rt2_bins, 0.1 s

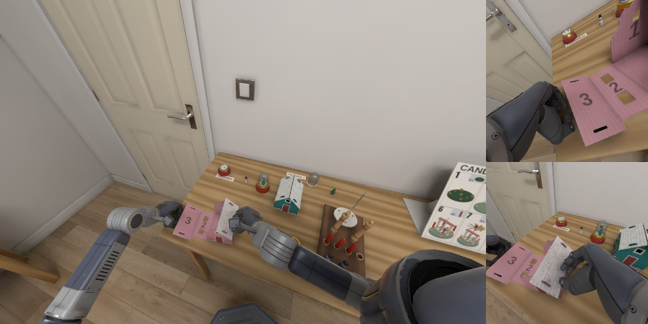R 388 -32 888, 18 53 -83, 94 -34 0, 11, tips 15 34 124, 24 60 125, 6 60 126, -10 41 66, -21 39 59. L 492 196 802, -4 -13 -99, -95 33 0, 3, tips 17 -34 106, 18 -60 107, 6 -43 74, -10 -40 66, -22 -39 60. Base. Camera 115 -14 1437, 73 -12 -67, -17 -99 0

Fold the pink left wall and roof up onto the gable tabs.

0 130 128 128 128 127 129 226 128 128 128 128 128 128 128 128 128 128 128 128 128 128 128 124 120 129 121 131 128 248 128 128 128 128 128 128 128 128 128 128 128 128 128 128 128 128 128 128
